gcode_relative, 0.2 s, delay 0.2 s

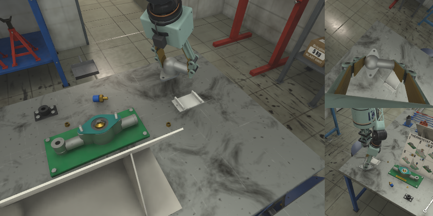R 573 -675 80, -32 -18 -93, -50 86 0, 104. Camera 923 -140 538, -33 -60 -73, -88 47 2

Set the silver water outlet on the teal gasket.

G91 G1 X25.7 Y6.8 Z10.2 A-0.3 B-0.2 C12.1 S94.4
